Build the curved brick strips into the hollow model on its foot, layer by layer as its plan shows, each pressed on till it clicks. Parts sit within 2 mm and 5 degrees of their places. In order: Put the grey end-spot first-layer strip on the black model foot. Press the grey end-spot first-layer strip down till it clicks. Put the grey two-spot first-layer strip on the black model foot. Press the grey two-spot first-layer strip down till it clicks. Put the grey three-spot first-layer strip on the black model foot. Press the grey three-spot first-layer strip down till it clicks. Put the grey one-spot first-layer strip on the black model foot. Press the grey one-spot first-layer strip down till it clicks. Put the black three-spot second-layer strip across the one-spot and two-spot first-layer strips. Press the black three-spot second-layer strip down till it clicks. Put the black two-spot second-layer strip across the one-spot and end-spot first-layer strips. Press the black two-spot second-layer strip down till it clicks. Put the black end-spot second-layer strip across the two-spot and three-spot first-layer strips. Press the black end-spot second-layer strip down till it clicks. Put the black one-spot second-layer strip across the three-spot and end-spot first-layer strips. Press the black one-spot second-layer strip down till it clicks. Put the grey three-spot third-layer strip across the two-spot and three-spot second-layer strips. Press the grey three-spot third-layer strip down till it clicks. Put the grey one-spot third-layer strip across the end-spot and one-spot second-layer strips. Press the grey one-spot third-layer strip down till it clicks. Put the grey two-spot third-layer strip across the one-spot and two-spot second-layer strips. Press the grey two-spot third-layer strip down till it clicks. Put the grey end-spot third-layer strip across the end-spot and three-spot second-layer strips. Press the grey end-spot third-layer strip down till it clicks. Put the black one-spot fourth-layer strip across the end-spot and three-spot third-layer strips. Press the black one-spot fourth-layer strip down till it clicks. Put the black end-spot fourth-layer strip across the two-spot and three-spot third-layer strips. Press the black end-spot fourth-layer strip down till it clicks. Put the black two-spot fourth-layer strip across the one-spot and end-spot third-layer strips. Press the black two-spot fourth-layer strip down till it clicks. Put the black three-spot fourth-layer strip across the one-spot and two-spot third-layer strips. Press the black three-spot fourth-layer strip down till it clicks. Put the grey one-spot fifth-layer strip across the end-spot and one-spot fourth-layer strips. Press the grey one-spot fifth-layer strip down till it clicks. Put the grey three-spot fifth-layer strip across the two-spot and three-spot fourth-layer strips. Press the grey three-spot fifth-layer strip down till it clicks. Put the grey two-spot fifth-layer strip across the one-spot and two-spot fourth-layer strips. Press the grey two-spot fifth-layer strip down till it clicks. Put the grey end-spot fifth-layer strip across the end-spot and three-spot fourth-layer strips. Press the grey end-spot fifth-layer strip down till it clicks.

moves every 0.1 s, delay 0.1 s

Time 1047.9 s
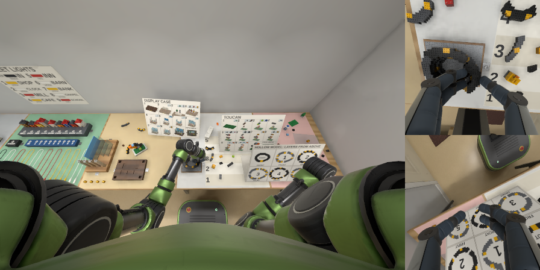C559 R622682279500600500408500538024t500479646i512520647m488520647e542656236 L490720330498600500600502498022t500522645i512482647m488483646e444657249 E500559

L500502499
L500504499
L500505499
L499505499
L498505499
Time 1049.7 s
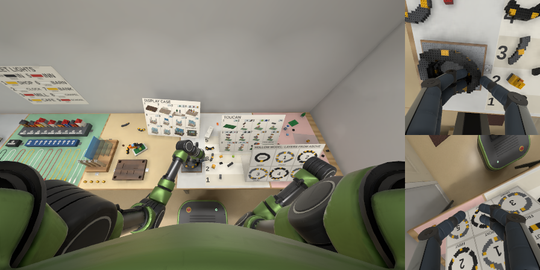C559 R622682279500600500408500538024t500479646i512520647m488520647e542656236 L489724330498600500600502499022t500522645i512482647m488482646e444657250 E500559

Lt500503500i500497500m500497500
Lt500504500i500496500m500496500
Li500497500
Lt500501500i500496500m500496500
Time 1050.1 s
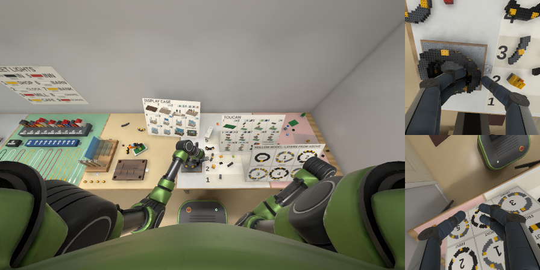C559 R622682279500600500408500538024t500479646i512520647m488520647e542656236 L489724330498600500600502499028t500525645i512479647m488480646e444657250 E500559

Lt500499500
L500498499t500499500
L500496499
L500494499
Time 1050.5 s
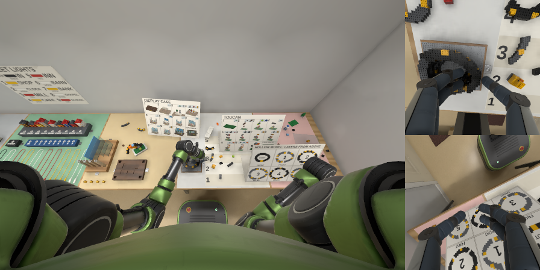C559 R622682279500600500408500538024t500479646i512520647m488520647e542656236 L489724330498600500600502499032t500525645i512476647m488476646e444657250 E500559

L500492499
L501492499
L503493499
L504496499
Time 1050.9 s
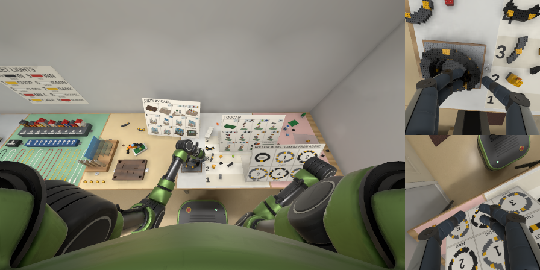C559 R622682279500600500408500538024t500479646i512520647m488520647e542656236 L490722330498600500600502499032t500525645i512476647m488476646e444657250 E500559

hold
hold
hold
hold
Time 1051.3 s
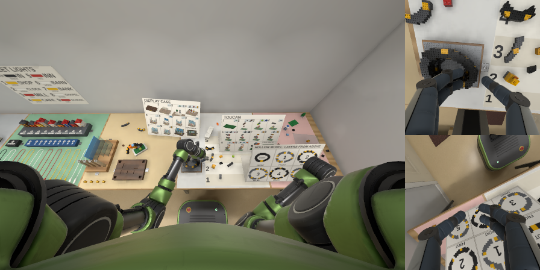C559 R622682279500600500408500538024t500479646i512520647m488520647e542656236 L491721330498600500600502499032t500525645i512476647m488476646e444657250 E500559

L506499499
L511499499
L514500499
L512501499
L507504499
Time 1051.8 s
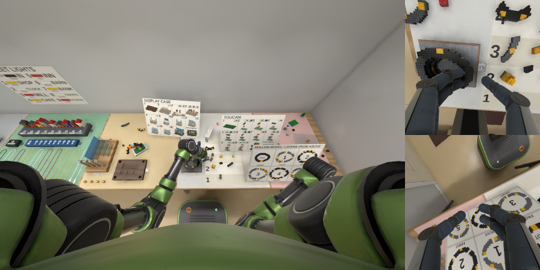C559 R622682279500600500408500538024t500479646i512520647m488520647e543656236 L494721330498600500600502498032t500525645i512476647m488476646e445657251 E500559

L503506499
L500510499
L499513499i500501500
L499516499
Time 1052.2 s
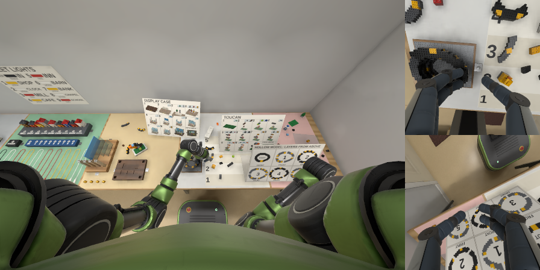C559 R622682279500600500408500538024t500479646i512520647m488520647e542656236 L495722330498600500600502499032t500525645i512475646m488476646e445657252 E500559

L500517499
L500517499m500499502
L500516499
L500510499499500498500m500499503
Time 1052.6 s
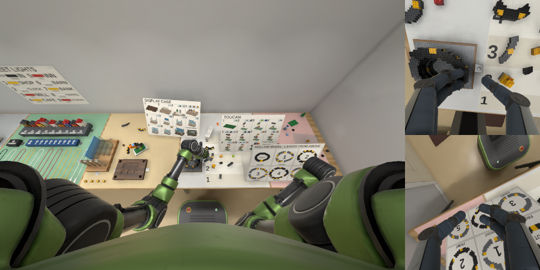C559 R622682280500600500408500538024t500479646i512520647m488520647e543656238 L496723332496600501600504499032t500525645i512476645m488476645e446657254 E500559

L499503499i500501503
L499501499m500499504
hold
L499507499i500501502
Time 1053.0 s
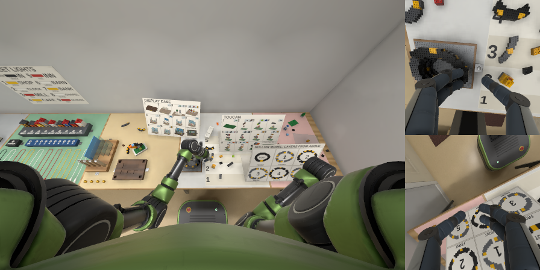C559 R622682280500600500408500538024t500479646i512520647m488520647e542656237 L495722331496600500600504499032t500525645i512476646m488476646e445657252 E500559

L499512499i500501501
L499516499
L499519499
hold
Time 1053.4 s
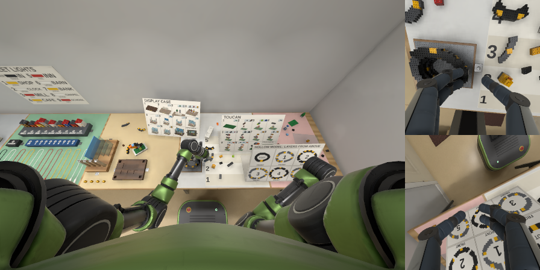C559 R622682280500600500408500538024t500479646i512520647m488520647e543656237 L496722331497600501600503499032t500525645i512476647m488476647e445657253 E500559

L499517499i500501501
L499511499m500498502
L499505499
L498500499
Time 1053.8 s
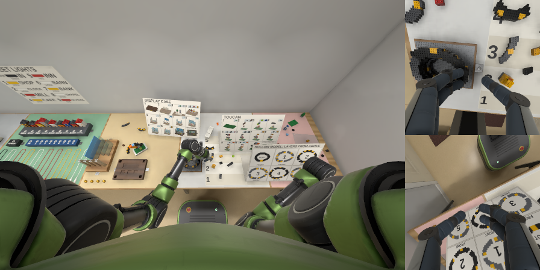C559 R622682280500600500408500538024t500479646i512520647m488520647e543656238 L496722332496600501600504499032t500525645i512476646m488477646e446657254 E500559

L496496499
L489495499
L483495499m500497501
L485496498i500500499m500500499
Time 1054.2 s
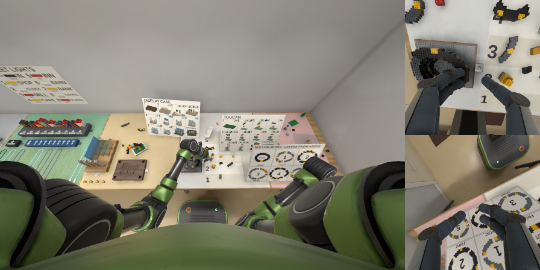C559 R622681279500600500408500538024t500479646i512520647m488520647e542656236 L494721330497600500600503499032t500525645i512477648m488475648e445657251 E500559

hold
Li500499499m500501499
Lm500501499
hold
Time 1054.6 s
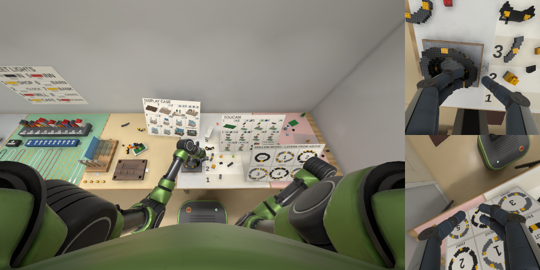C559 R622681279500600500408500538024t500479646i512520647m488520647e543656236 L491721330498600500600502499032t500525645i512476647m488476647e444657250 E500559

hold
L501496502503504498500t500499500i500501500m500501500
L502492504506510497500t500495499i500504499m500503499
L504491506508521496500t500499500i500501500m500501500
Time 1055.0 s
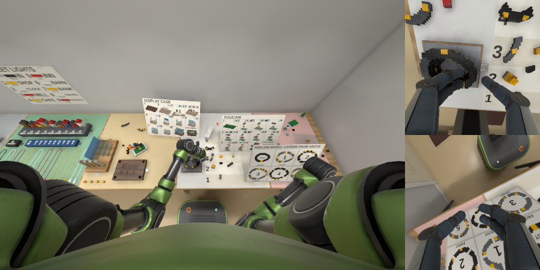C559 R622682279500600500408500538024t500479646i512520647m488520647e542656236 L491720331499600502600501497031t500525645i512476647m488477646e444657250 E500559

L505492508509531497500t500496499i500503499m500503499
L506495509509540499500t500499500i500502500m500502500
L507497510509545500500t500498500i500501500m500501500
L508498510510547501500t500497499i500502500m500502500
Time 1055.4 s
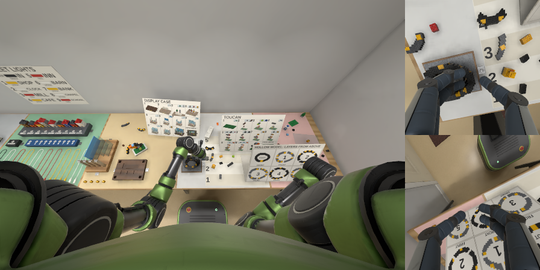C559 R622682279500600500408500538024t500479646i512520647m488520647e543656236 L493718334504599511593501463025t500521645i512479646m488479646e445657252 E500559

L508498510511548502500t500499500i500500501m500500501
L508498510512548503500t500497500i500503500m500502500
L508499510512548505500t500501500i500501500m500500501
L508499511512547506500t500502501i500501500
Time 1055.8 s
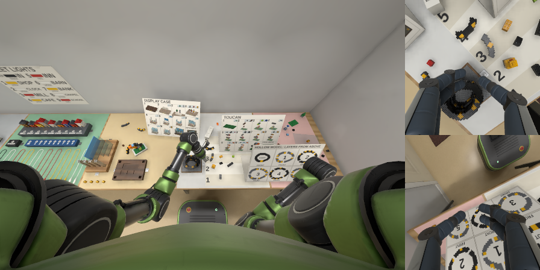C559 R622682279500600500408500538024t500479646i512520647m488520647e542656236 L496717337510597520560510421022t500519645i512481646m488480646e447656259 E500559

L508500511513547507500i500499500
L507500511514547508500
L508500510515547509500
L508499511514546510500
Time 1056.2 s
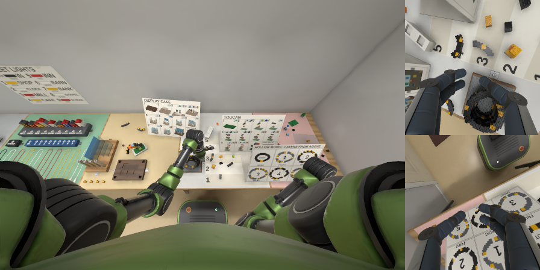C559 R622682279500600500408500538024t500479646i512520647m488520647e542656236 L498718342515595528510527404024t500521646i512480646m488480647e451654264 E500559

L508499511512546512500
L508500511511546514500
L508500511509546516500
L508500512507546517500
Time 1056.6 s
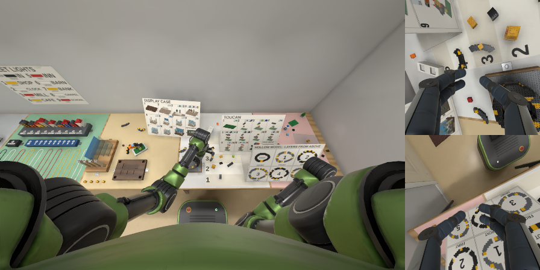C559 R622682279500600500408500538024t500479646i512520647m488520647e542656236 L501718346519593533458538418024t500521646i512480646m488480647e454653267 E500559

L508499512504546517500
L508499512502546518500
L508500511501546517500
L508500511501547517500
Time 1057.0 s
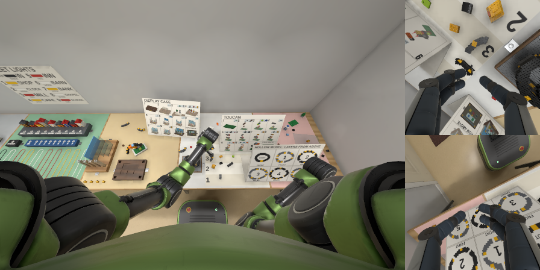C559 R622682279500600500408500538024t500479646i512520647m488520647e542656236 L504718350517595528416528453024t500521646i512480646m488480647e460651271 E500559

L508501512501547516500
L508501512500547515500
L508502512500547514500
L507503511499548513500
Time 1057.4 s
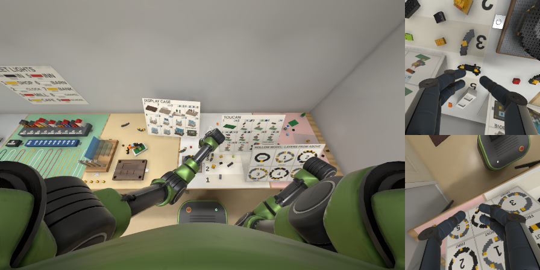C559 R622682279500600500408500538024t500479646i512520647m488520647e542656236 L507718354512597520401512504024t500521646i512480646m488480647e465649274 E500559

L507505510498548512500
L506506510498548511500
L506508510498548509500
L505509508497549508500
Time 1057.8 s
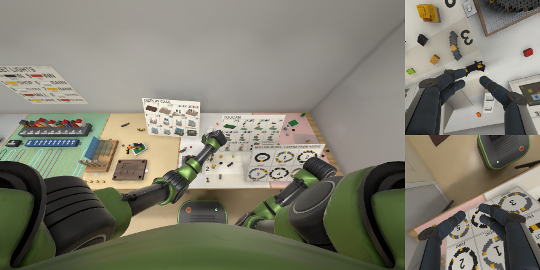C559 R622682279500600500408500538024t500479646i512520647m488520647e542656236 L509720358508599512417500555024t500521646i512480646m488480647e466648275 E500559

L504511507497549507500
L503512505496549506500
L502513504496548506500
L501512503496543504500
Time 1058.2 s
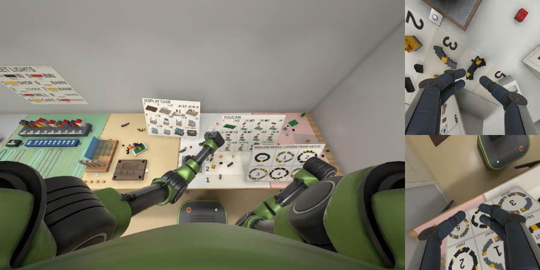C559 R622682279500600500408500538024t500479646i512520647m488520647e542656236 L511724360504600504459498591024t500521646i512480646m488480647e465649275 E500559

L500510502497537503500
L499508501497529502500
L499505500498521501500
L499503499499513500500
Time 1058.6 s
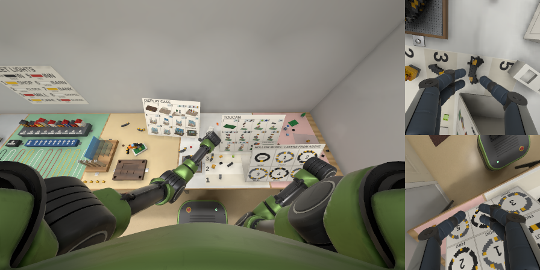C559 R622682279500600500408500538024t500479646i512520647m488520647e542656236 L511728361500600499499501600024t500521646i512480646m488480647e464649275 E500559

hold
hold
L499499499500500500500
hold
hold
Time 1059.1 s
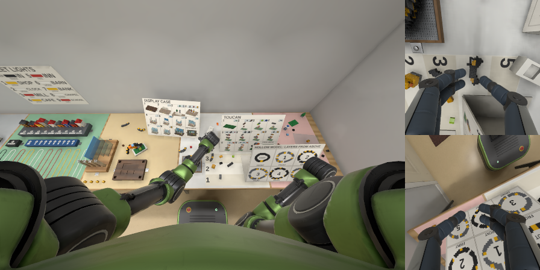C559 R622682279500600500408500538024t500479646i512520647m488520647e542656236 L511728361500600498507502600024t500521646i512480646m488480647e463649275 E500559

L499507499
L499514499
L499519499
L499519500
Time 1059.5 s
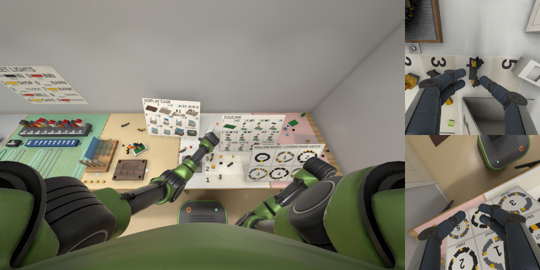C559 R622682279500600500408500538024t500479646i512520647m488520647e542656236 L511731361499600498507502600024t500521646i512480646m488480647e463649276 E500559

L499516500
L499512500
L499507499
hold
